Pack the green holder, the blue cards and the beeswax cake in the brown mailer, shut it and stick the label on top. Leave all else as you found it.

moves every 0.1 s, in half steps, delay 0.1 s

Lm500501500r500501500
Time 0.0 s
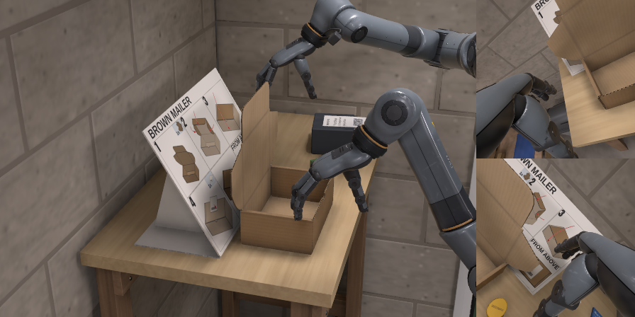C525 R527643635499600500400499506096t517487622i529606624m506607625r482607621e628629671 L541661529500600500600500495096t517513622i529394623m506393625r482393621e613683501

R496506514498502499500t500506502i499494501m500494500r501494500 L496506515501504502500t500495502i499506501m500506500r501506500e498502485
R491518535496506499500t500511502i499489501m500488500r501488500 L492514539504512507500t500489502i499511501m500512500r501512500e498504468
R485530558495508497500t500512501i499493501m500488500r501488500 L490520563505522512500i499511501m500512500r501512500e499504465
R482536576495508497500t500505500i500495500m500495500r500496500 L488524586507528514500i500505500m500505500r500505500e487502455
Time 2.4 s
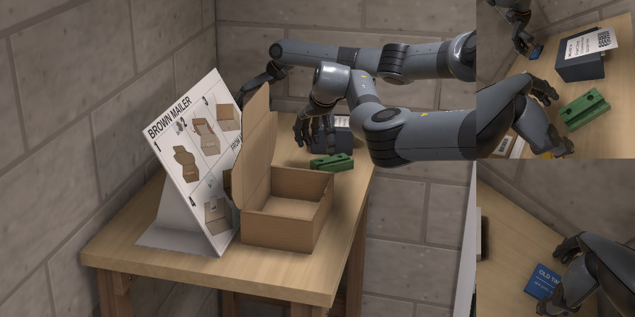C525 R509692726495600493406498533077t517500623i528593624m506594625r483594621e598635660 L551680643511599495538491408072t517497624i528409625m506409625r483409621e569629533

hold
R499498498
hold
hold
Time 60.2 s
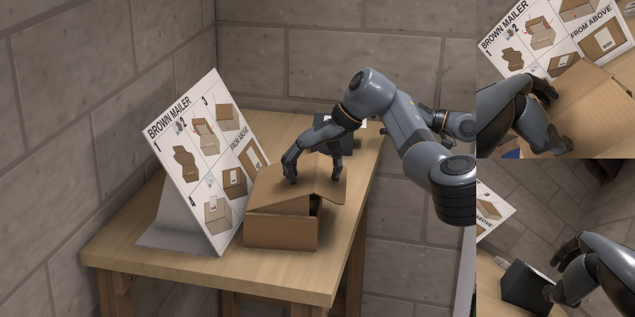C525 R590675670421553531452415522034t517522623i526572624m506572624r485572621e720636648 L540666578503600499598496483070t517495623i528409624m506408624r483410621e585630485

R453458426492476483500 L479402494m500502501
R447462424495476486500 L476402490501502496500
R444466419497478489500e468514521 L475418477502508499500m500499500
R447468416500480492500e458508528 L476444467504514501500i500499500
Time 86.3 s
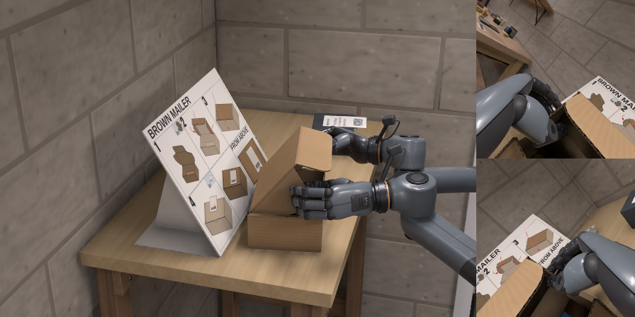C525 R538666608405513471471497596000t516539624i524555625m506555625r487552620e674684614 L531666557421515559560508579032t517477623i526427624m506430625r486434621e626677474

L503500497i500503500
L518498488e525510492
R499502502 L533494476e545518487
R501502502 L546490464e551514472
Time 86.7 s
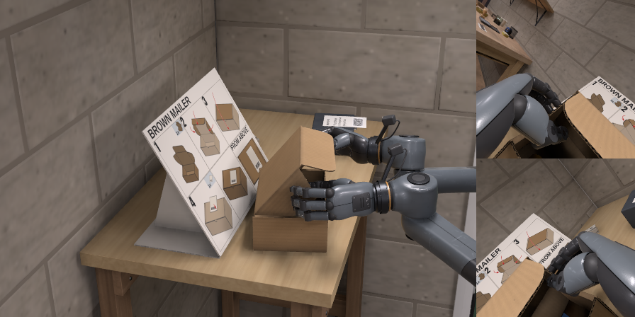C525 R537666607405513471470497595000t516539624i524555624m506555625r487552620e674684614 L533666556421515559561508579032t517478624i526428624m506429625r485430621e631679472

R501502504498500499500 L553488456
R501502502496502501500t503517493 L553490454
R499502502496504501500 L548490450
R500500500496506501500 L531486438500500500500
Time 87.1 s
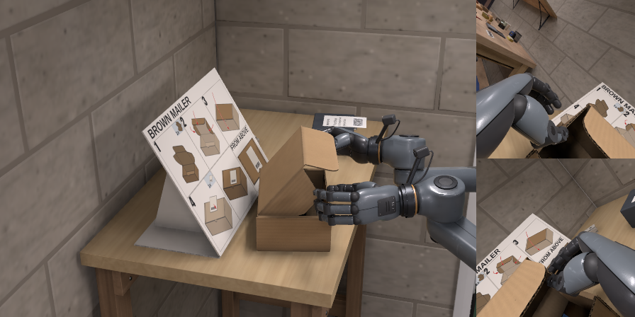C525 R538667608405512472471498596000t517539624i524555624m506555625r487552620e674684613 L545664546421515559560508579032t517478624i526429624m506429625r485430621e642679462

R500500500494508500500 L513482435499502496500e538486450
R500500500494506500500i499492497 L499468456493508486500e525494475
R500500500496504501500 L495456486488512476500
R499500502496504501500 L493460511485516471500
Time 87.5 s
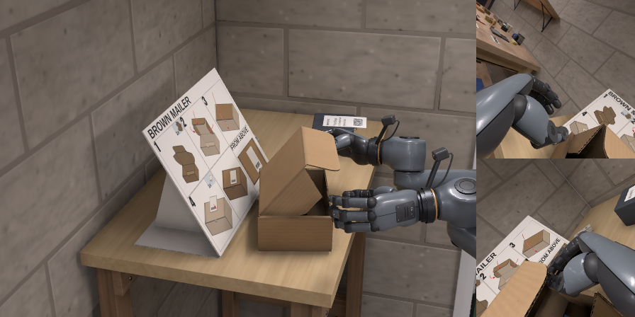C525 R538667608404511476476501597000t517539623i524554624m506555625r487553620e673685610 L547658535424522562564506577032t517478624i526429624m506429625r485429621e646677456

L493472521483518471500
L490478524482520473500
L487476526482520473500e429480512
L483472527480520474500
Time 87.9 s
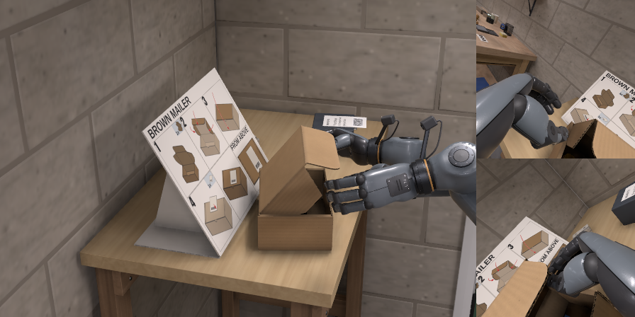C525 R538667608403510477477502597000t517539623i524554624m506555625r487553620e673685610 L546653540441544567575500566032t517478624i526429624m506429625r485429621e634675458

L480468528477522476500t500503500i500497501m500496500r500496500
L475464531477524476500t500509500i501491501m500491500r499490500
L474462530479524478500t500514500i501486500m500486499r499487500
L470464529478522480500t500514500i501487500m500487500r499487500
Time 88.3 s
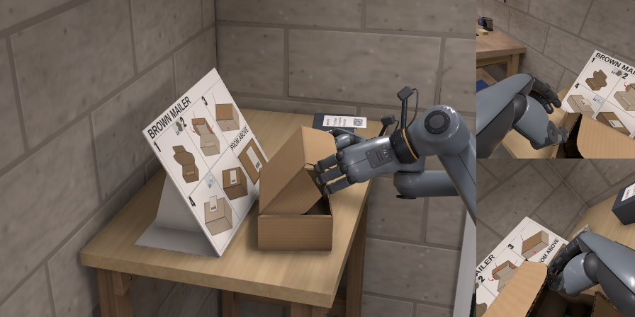C525 R538667608403510477477502597000t517539623i524554624m506555625r487553620e673685610 L542647546462564567585495553043t517483624i526423625m506423625r485423621e616667464

L469464531478524480500
L467470533476524481500
L467474533475524483500
L469482533477524484500
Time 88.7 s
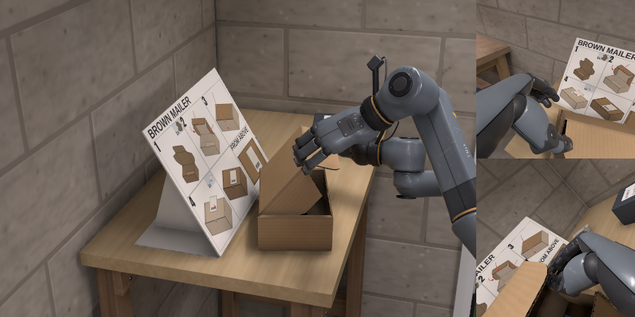C525 R538667608403510477477502597000t517539623i524554624m506555625r487553620e673685610 L536640553484579559592490539065t516494624i527413625m506412625r484413621e600656472

L471488532477524484500
L474494530475524485500
L477496533474526487500
L480500536476526488500
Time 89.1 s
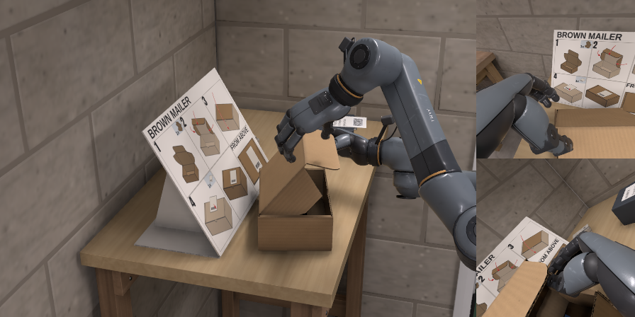C525 R538667608403510477477502597000t517539623i524554624m506555625r487553620e673685610 L531639559504589545596484523065t516494624i527413625m506412625r484413621e591644481

L486502538476524488500
L494502540476524490500
L499500543476526490500
L504500547475528492500
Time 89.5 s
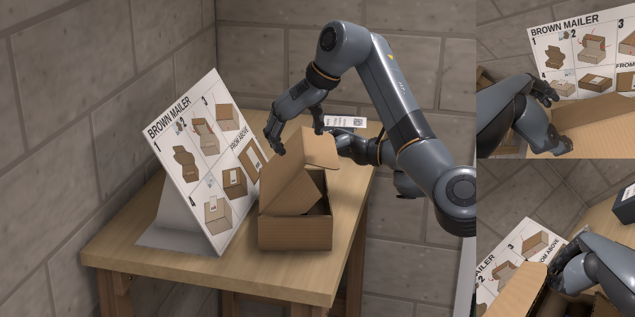C525 R538667608403510477477502597000t517539623i524554624m506555625r487553620e673685610 L529639567520595525597478508065t516494624i527413625m506412625r484413621e586633491

L509502546477526492500
L512506542479524494500
L513510538481522495500
L511518530486516496500e499478527
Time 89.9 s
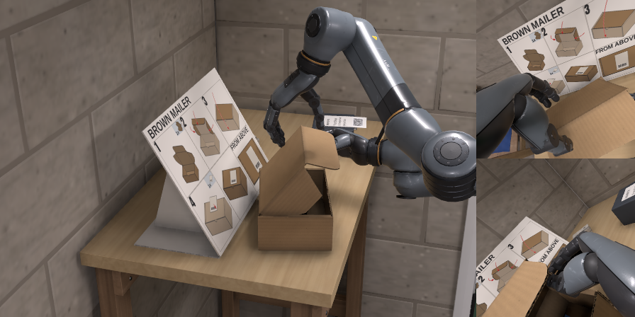C525 R538667608403510477477503597000t517539623i524554624m506555625r487553620e673685610 L531640576528596504596472494065t516494624i527413625m506412625r484413621e584625502

L510524519492510498500
L504516507
hold
hold
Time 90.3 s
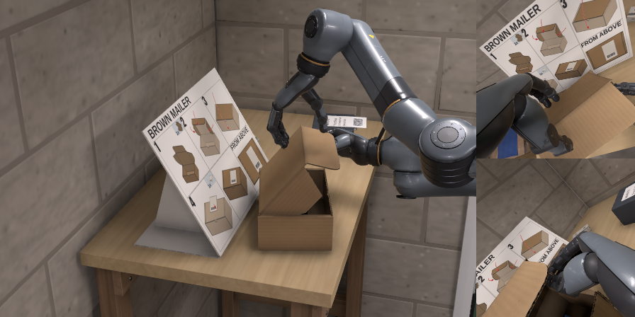C525 R538667608403510477477503597000t517539623i524554624m506555625r487553620e673685610 L533644579530595497595470489065t516494624i527413625m506412625r484413621e584624503

hold
R500500500 L504508501500496500500
Rt504517494i499493498r500497499 L510516503500492500500
L512522501500492500500
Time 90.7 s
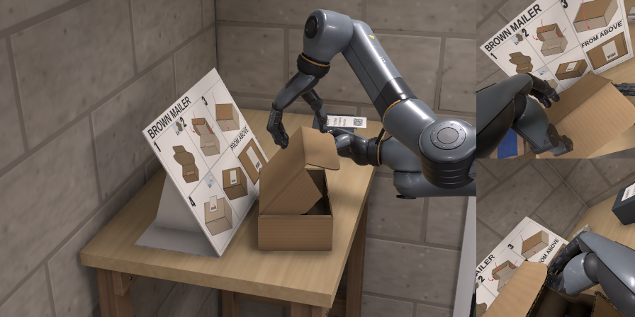C525 R538667608403510477477502597000t517539623i524554624m506555625r487553620e673685610 L533645579530595497595470491065t516494624i527413625m506412625r484413621e585625503

L510522501500492500500
L506522500
Rt503513495i500495498m500496498r500498499 L504524501
Rt501505498i500498499m500499499r500499500 L500522500
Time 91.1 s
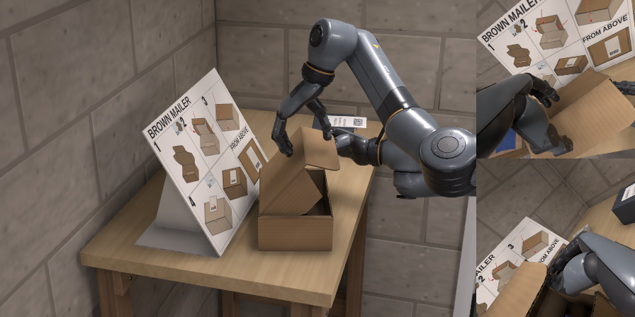C525 R538667608403510477477502597000t517539624i524554625m506555625r487553620e673685610 L535650579530595499595470495065t516494624i527413625m506412625r484413621e585629502

R502500501t500499500i500501500m500501500r500501500 L500518500
Rt500499500i500502500m500502500r500502500 L500510500
Rt500499500i500502500m500502500r500502500
Rt500498500i500503500m500503500r500503500
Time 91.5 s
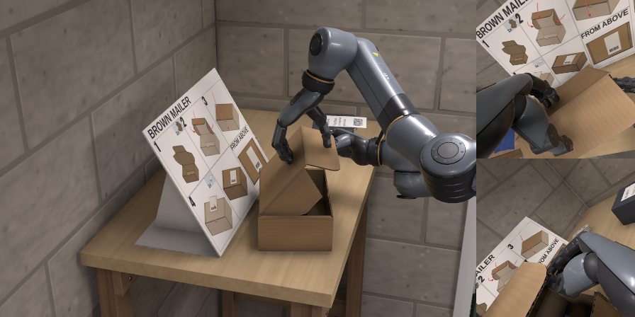C525 R538667608403510477477503597003t517537624i524556625m506556625r487555620e673685610 L535653579530595499595470495066t516494624i527413625m506412625r484413621e586630502

Rt500495500i501506500m500505500r499506500
Rt500490500i501511500m500510500r499510500 Lm500500499
Rt500488500i501512500m500512500r499513501
Ri501509500
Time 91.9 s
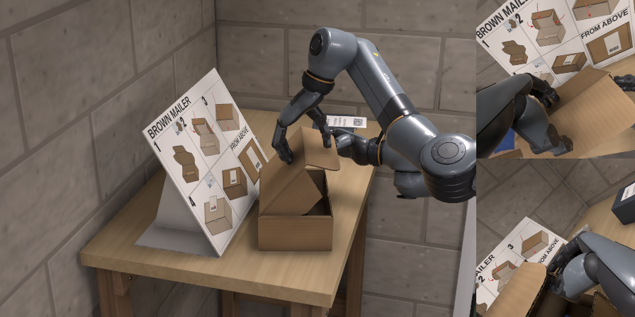C525 R538667608403510477477503597018t517530624i525564625m506564624r486563620e673685610 L535653579530595499595470495066t516494624i527412625m506412624r484413621e586630502

R500500500
Rr500502500
hold
R517498505501500498500
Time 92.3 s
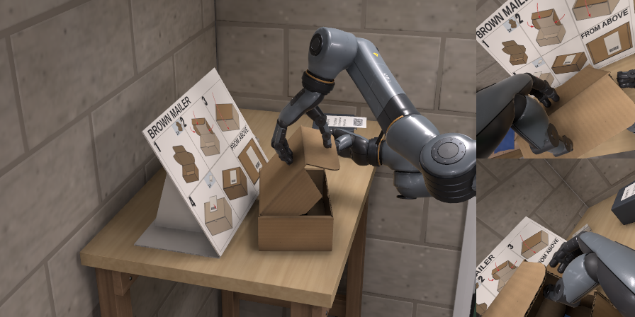C525 R538667608403510477477503597031t517523624i526571625m506571625r485570621e673685610 L535653579530595499595470495066t516495624i527412625m506412624r484413621e586630502

R545498510501500496500 L500502500499500502500
R568500524502500494500 L502502499
R578502541502500492500 L504502499499500502500i500499500
R571506562502500494500 L504504499499500502500t501496500i500501500m500501501r500505500
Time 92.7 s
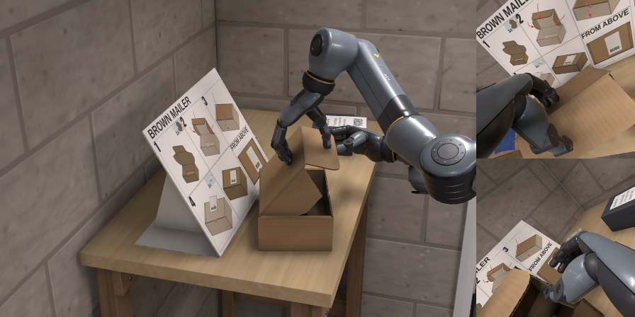C525 R551667613404515477477503597031t517523624i526571625m506571625r485570621e687683612 L535653579529596499596471495066t516495624i527412625m506412624r484413621e586630502

R556508581505498495500e568476516 L504504501499500502500t501493500i500504500m500503500
R537508574512494493500e550474531 L504506501501500504500m500503500
R520504549522490487500 L502508499500500506500t500503500i500501500m500501500r500496500
R510500525529488485500 L501512498499500510500i500499500
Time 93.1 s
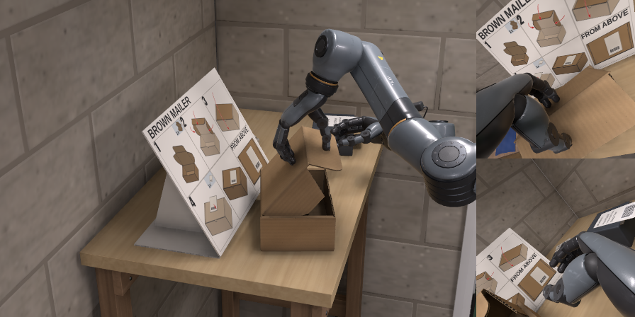C525 R559668628406523475473495596031t517523624i526571625m506571625r485570621e698677620 L536654579525597499597475495060t517490624i527414625m506414624r484416621e586632500

R503500511531486483500 L498516499501500513500t499505500i500498500m500499501
R499500502533488484500 L496516499502500515500t500503500m500499500
R501500498533490484500e496472557 L498516499502500517500i500500499m500501500r500500499
R502502499533492486500 L501516498500500516500i500501500m500501500
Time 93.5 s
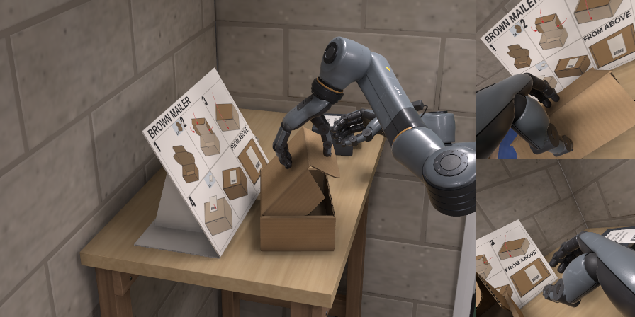C525 R560669629412540474463477590031t517523624i526571625m506571625r485570621e698671633 L535657579514599500599486495066t517495624i527413625m506413625r484412621e587635497

R502500501535492486500 L500516500500500516500t500497500r500503500
R503500503534494488500e495472542 L500514500502500517500t500492500i500503501m500501500r500505500
R507500504534496488500 L502514499502500517500i500503500
R509502506536496489500 L501514498500500516500t500493500i500503500m500502500r500504500
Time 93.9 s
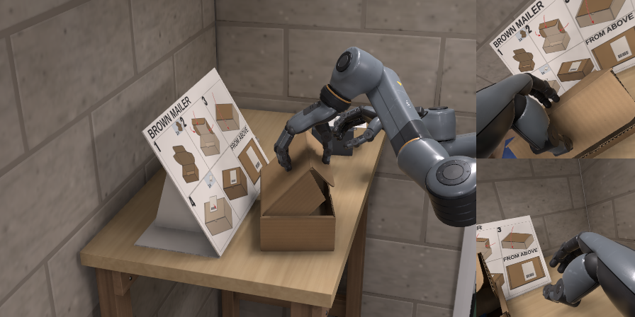C525 R561669630417553482456458579031t517523624i526571625m506571625r485570621e697666642 L535659579502600500600498495060t517491624i527415625m506414625r484417621e588638494

R510502511535498491500t500502500i500499500m500499500r500498500 L502516499500500516500t500494500i500504500m500503500r500504500
R512502516537500493500t500503500r500497500e509476521 L502516499501500519500t500494500i500504500m500504500
R517504521537500493500t501509498i500496499m500498499e513474520 L504518499501500519500i500504500r500503500
R521506530536502495500t500502500i500497500m500497500e521474514 L504518499501500519500t501494500i500504500m500503500r500503500
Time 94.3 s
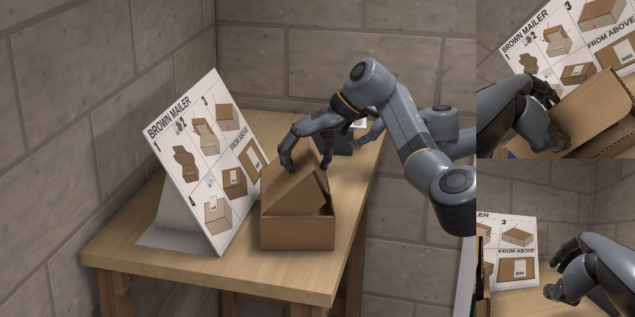C525 R564670634421561498452441565027t517526623i526569624m506570624r486568621e699660646 L535662579488599501599512495054t517488624i527418625m506417625r485421621e589641491

R527508540536502495500t501506499i500497500m500498500 L504518499501500521500t501494500i500504500m500503500r500503500
R537512557536502497500t500497501i500501501m500501501 L502516499501500519500t501494500m500503500r500503500
R545514572533504498500i500501500m500499500e551462501 L502514499501498513500t500494500i500503500m500503500r500503500
R556518581531504500500m500499500e556454498 Lt500493500i500503500m500503500r500503500
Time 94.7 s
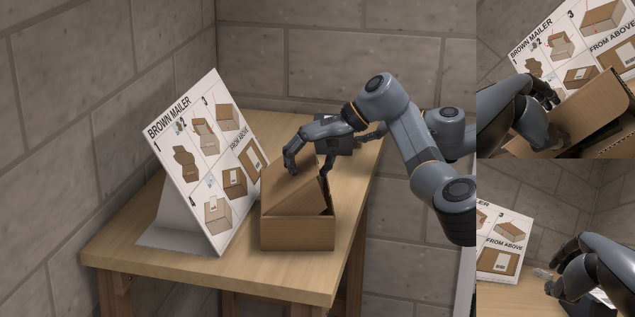C525 R572672646422561516452426548024t517527624i525568625m506569625r486568621e707653648 L536664579475597502597525495049t517486624i526421625m506420625r485424621e590643489

R559516582529502501500m500499500e555450496 L498506499499500502500r500501500
R568516582526502503500i500499500e550444497 Lt501496500
R571516576524504504500e542438505 Lt501498500i500501500m500501500
R562518570523504506500 Lt500499500
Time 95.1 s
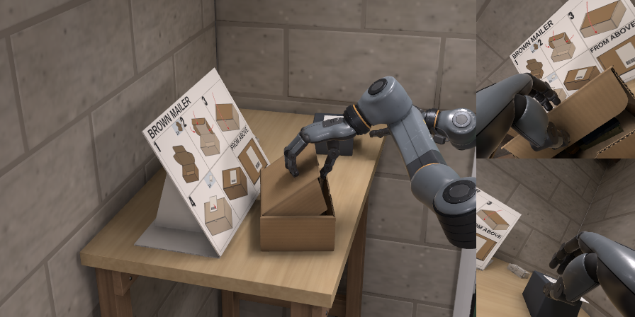C525 R587675664422555530455417533025t517526624i525567625m506567625r486568621e718641648 L536665579474597502596526495047t517485624i526421625m506421625r485424621e590643489

R547520566521504507500
R521524555515502506500 Lt500499500i501500500
R496524540510502503500
R486518523 Lm500500499
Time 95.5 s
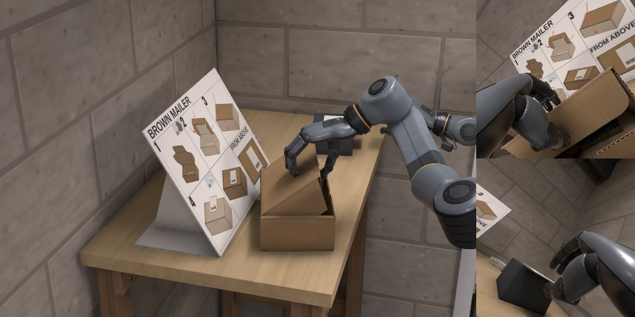C525 R592679676420547537459412523025t517526624i525567625m506567625r486568621e718637650 L536665579474597502597526495049t516486624i526421625m506421625r485424621e590643489

Lt500499500
R498500499500500500500
hold
hold
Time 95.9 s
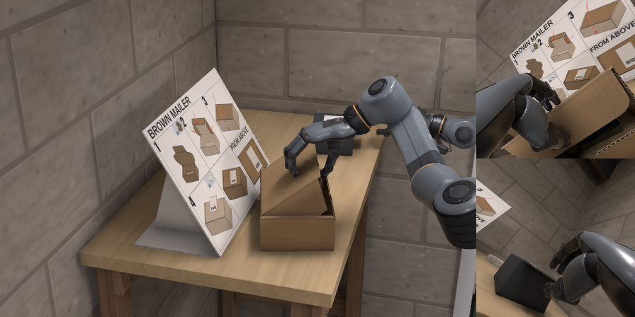C525 R591680677420547538459412523025t517526624i525567625m506567625r486568621e716638651 L536665579475597502597526495050t516487624i526421625m506421624r485424621e590643489

hold
L500506500499498504500
L502510499500498508500t500499500
L507516498500498515500
L509518498502498517500t500501500i500499500m500499500r500499500e504506491
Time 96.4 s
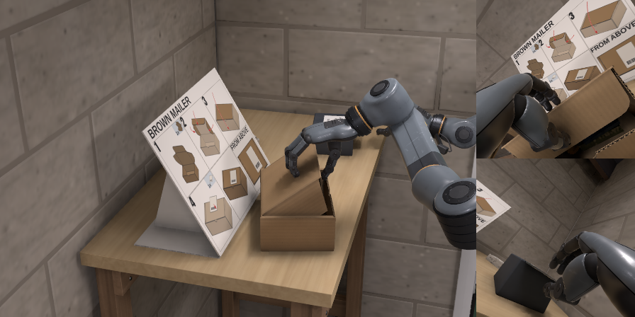C525 R591680677420547538459412523025t517526624i525567625m506567625r486568621e717638651 L537666579470595501595530496050t516487624i526421625m506421624r485424621e590645488

L511520499500498516500t500501500i500498500m500498500
L509520498501500513500i500499500m500499500
L509518498500500506500i500499500m500499500r500499500
L507512498501500498500t500503500i500497500m500497500r500497500
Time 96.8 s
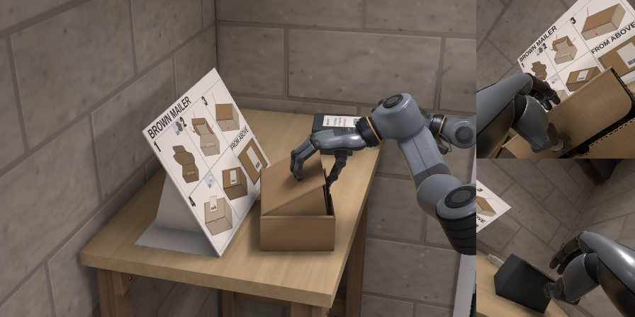C525 R591680677420547538459412523025t517526624i525567625m506567625r486568621e716638651 L539669579460592502592540497054t516490624i527419625m506419624r485423621e591646487

L507508498499500487500i500496500m500496500r500496500
L505504497498498477500t501503500i500496500m500496500r500496500
L504502499497498470500i500496500m500495500r499491500
L506504500497500470500t501503500i500495500m500495501r499490499
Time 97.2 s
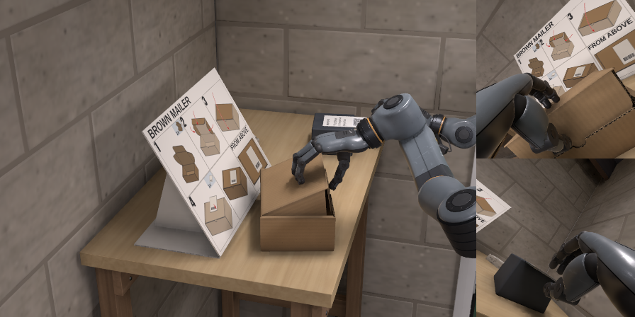C525 R591680677420547538459412523025t517526624i525567625m506567625r486568621e716638651 L541670579471596501596529497063t516493624i527414625m506413624r484417621e592646488

L506506500499500471500i500495500m500495501r499493500
L506508500499500473500t500503500i500495500m500496501
L504510499498500477500m500497500e498496508
L504512499499500479500i500500499r500501500e497496505
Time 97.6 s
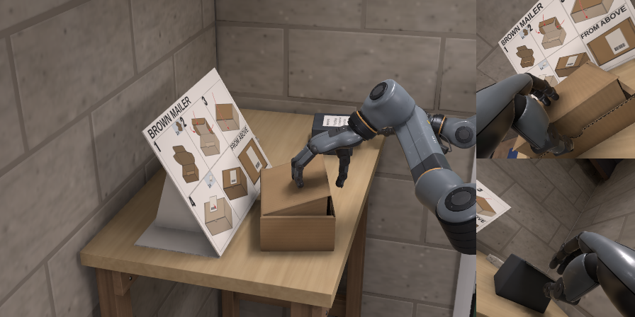C525 R591680677420547538459412523025t517526624i525567625m506567625r486568621e716638651 L543671579490600500599510496072t517496624i528408625m506407625r483409621e591646490

L502514499500500484500i500502500m500500501
L501516498499500487500i500503500m500502501
L500516500499500489500
L500516500501498490500i500501500m500504500
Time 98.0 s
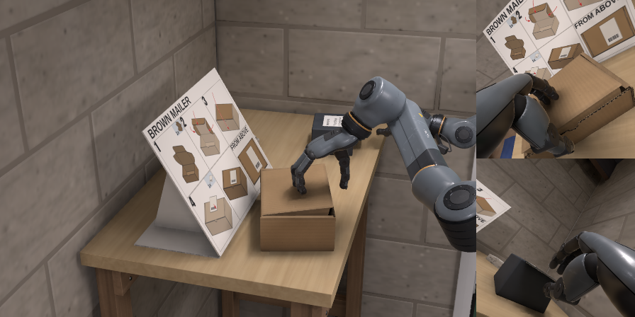C525 R591680677420547538459412523025t517526624i525567625m506567625r486568621e717638651 L544674579501600500600499496073t517497624i528409625m506405625r484410621e591646491

L501514498500498492500
L502512499500500492500m500505500
Lm500504500
Lm500505500
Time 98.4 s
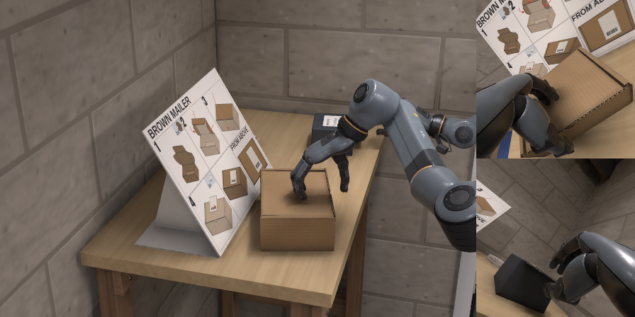C525 R591680677420547538459412523025t517526624i525567625m506567625r486568621e717638651 L544675579506600500600494497072t517497624i528410625m506407624r484410621e592647492

hold
Lm500505501
R498500499
R491502504 L500500500m500504501
R481502510 L500492500i500501500m500503500r500501500
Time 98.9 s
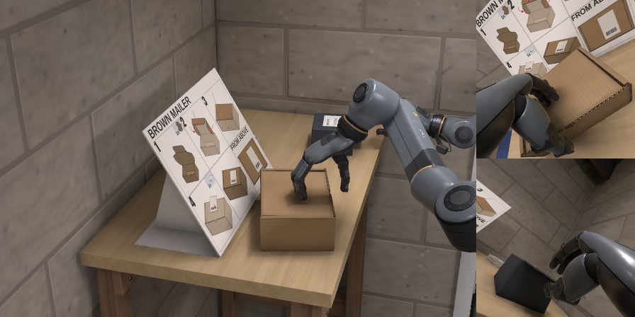C525 R590680677420547538459412523025t517526624i525567625m506567625r486568621e716639651 L544675578506600500600494496070t517497624i528410625m506410625r484410621e592647492

R474500512 L496480499501502498500t500497500i500503500m500501500
R474500514t500501500r500499500 L493470496501506498500t500491500i500506500m500501499r500504500
R474498512t500506499i500498500m500499500 L483472487499516498500t501486500i499509500m500503500
R476498512t500503500m500498500r500498500 L472480480499526498500t500499500i500504500m500505500r500504500
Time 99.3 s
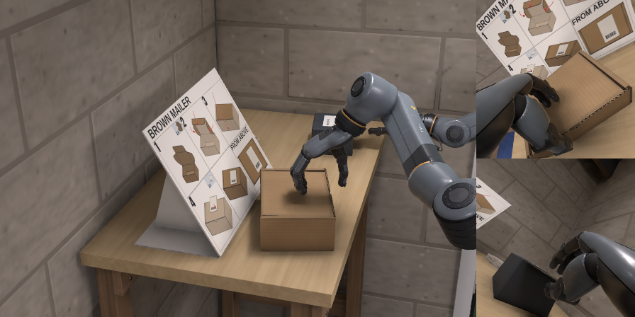C525 R585680680420547538459412523023t517527624i525567625m506567625r486567621e712641653 L542671577508600499599492490058t517489624i527416625m506413624r484413621e590645491

R482500508t500503500i500499500m500499500r500497500 L463488476499532498500t500499499i500503500m500505500r500505500
R489500503t500506498i500497499m500497499r500495500 L458492472499536496500t500500499i500502500m500501500r501508500
R498498501t500503500i500496500m500495500 L458492472499538496500t500492499i500505500m500501500
Rt500502500i500499500m500499500r500496500 L459492473497538495500t500498500m500505500r500503500
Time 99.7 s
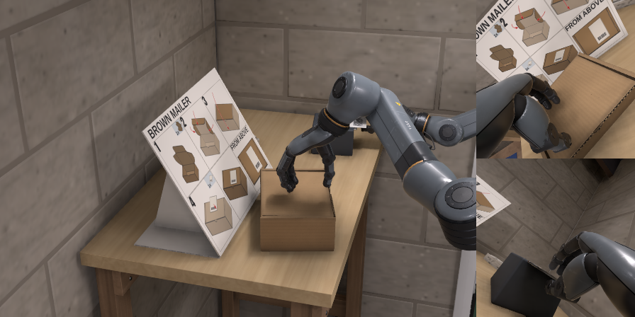C525 R582680682420547538459412523014t517533623i525563624m506564624r486562621e710643653 L534669572510599495593489465052t517486623i527420625m506417624r484420621e589641484

R502498499t500505499i500497500m500499500 L460492471497536495500t500496500i500505500m500510500r500505500
R501498498t500502500i500497500m500496500r500495500 L458494472499536496500t500494500i499507500m500512500r501508500
R501498498t500502500i500496500r500495500 L458494472499538496500t500491500i500505500m500510500r500505500e491474485
R502498499t500501501i500496500m500495500r500495500 L459494473499538496500t500490500i499506500r501506500
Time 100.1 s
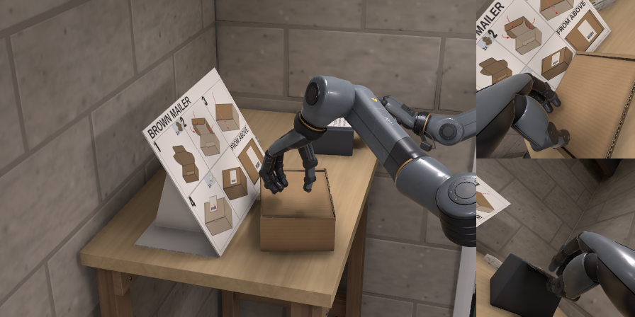C525 R582679681420547538459412523008t517535623i525560624m506560625r486558621e710642653 L525667566511599490579485441035t517479623i526427625m506429625r485427621e587636481

Rt500502501i500496500m500495500r500494500 L459492473499536498500t500491500i500505500m500505500r500505500
R502498501t500503500i500496500m500495500 L463494474499534498500t500496500i500505500m500505500
R500498500t500504500i500496500m500495500 L474494481499526498500t500498500i500505500m500505500r500505500
R500496500t499500500i500496500m500495500r500499499 L483498487499516498500t500498500i500505500m500504500r500505500
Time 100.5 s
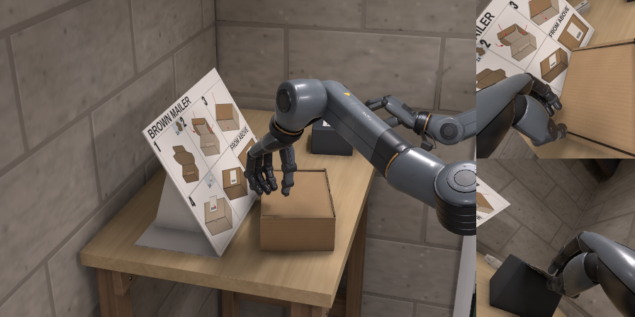C525 R582679681420547538459412523002t517536624i524555625m506555625r487553622e710642653 L518666560511598486562483424022t517472623i525433625m506435625r486432621e585632482

R502476501t500502499i500499500m500499500r500498499 L491498496t500497500
R504450501t501509497i500498499m500499499r500497499 L498498499500502500500r500503500
R508424500t501515495i500495498m500498498r500498499 Lt499500500i500501500
R510408494t501515495i499494497m500496498r500498499 L502498499t500498499i500502499m500501499
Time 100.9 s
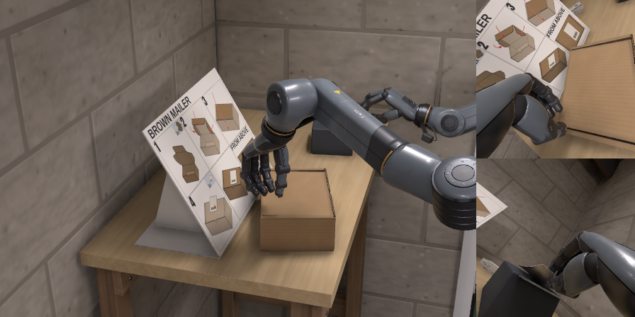C525 R583670681420547538459412523000t517540623i524554624m506554625r487551621e714638653 L516666560511598486560482422016t517470623i525437625m506437625r486437621e585631482

R499408481500498500500t501512496i499493497m500496498 L501500498t500499500i500501500m500499500
R482420466500494500500i499492497m500494498 Lm500499500
R465452443502490499500m500494497 Lm500499501
R452482423502488499500e471516515
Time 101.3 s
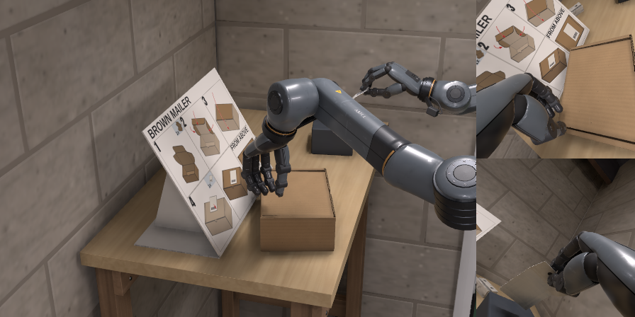C525 R580654674419548534457412521000t517541623i524553624m506553625r487550620e716635652 L517666560511598486560482422015t517469623i525438625m506437624r486437621e585631482

R446496414502488499500t502512496e458522520
R446500414502486499500e451526520 Lt500501500
R444502413502488499500e445530521
R443500415502490499500e437530521
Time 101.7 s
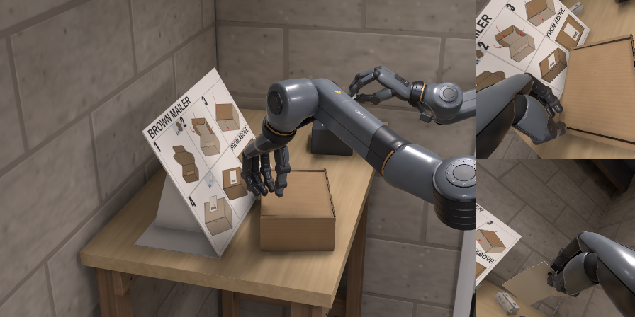C525 R568654655417548528454412516000t517541623i524553624m506553624r487550620e705641657 L517666560511598486560482422016t517469623i525438625m506437625r486437621e585631482

R445496416502490499500e433530518
R446494412502492499500e429534512
R451494411503494497500e425540503
R453494409503496497500e422544496
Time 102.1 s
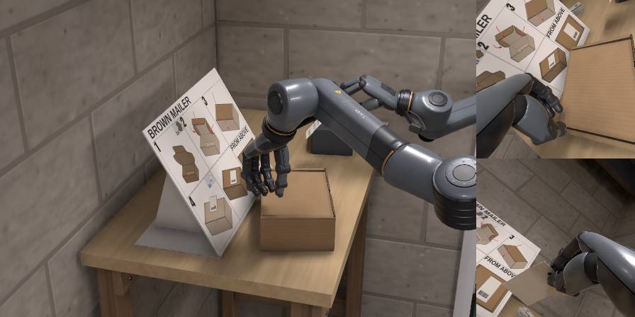C525 R557653636416549525452413511000t517541623i524553624m506553624r487550620e690649659 L516666560511598486560482422016t517470623i525438625m506437625r486437621e585631482

R454494407503498497500e418550489
R454492407505498497500e415552478
R456494406505498497500e413550469
R456496406505498497500e413548461
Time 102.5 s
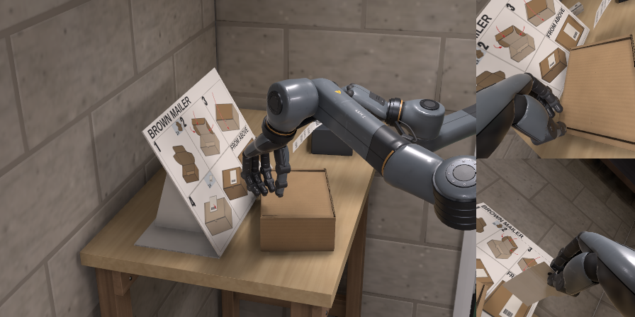C525 R547652616417550525450414508000t517541623i524553624m506553624r487550620e671660654 L516666560511598486560482422016t517470623i525438625m506437625r486437621e585631482

R454498407505500497500e411544452
R451500411505500495500e411536446
R451504417506498493500e418528448
R457510425506498493500e430520451
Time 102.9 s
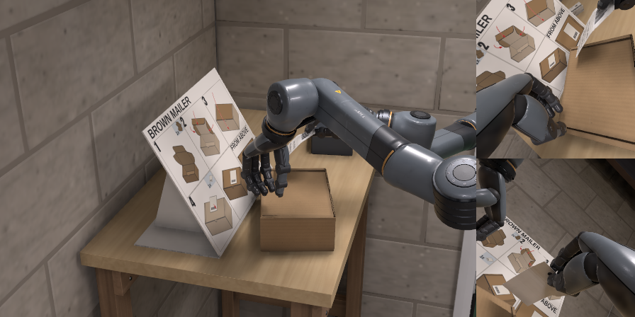C525 R537652597419552528447415505000t517541623i524553624m506553624r487550620e652668643 L516666560511598486560482422016t517470623i525438625m506437625r486437621e585631482

R469516436503498495500
R482520450503500497500
R493526471
R500530492
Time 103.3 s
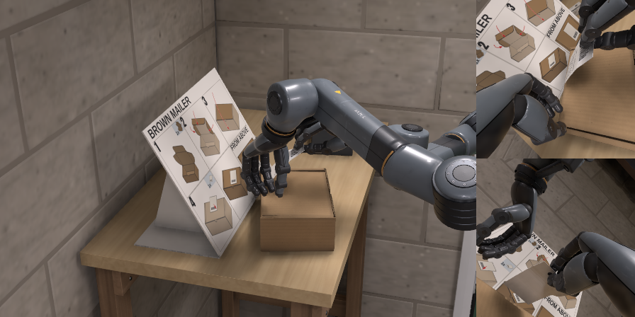C525 R532657586421553529445417503000t517541623i524553624m506553624r487550620e645671635 L516666559511598486560482422016t517470623i525438625m506437625r486437621e585631482

R510530501498498499500
R518530501
R525528500
R525528498
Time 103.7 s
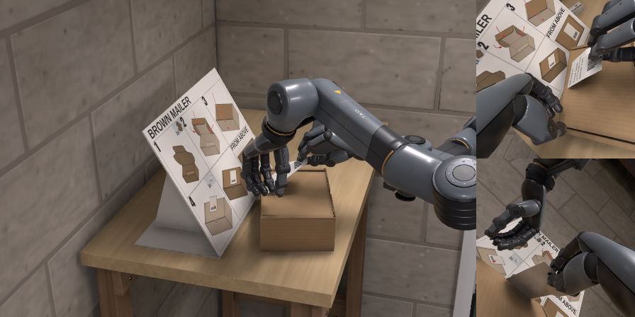C525 R535663586420554528445417503000t517541623i524553624m506553624r487550620e649672635 L516666560511598486560482422016t517470623i525438625m506437625r486437621e585631482

R519530499e516500508
R515532500
R512532501
R511530499
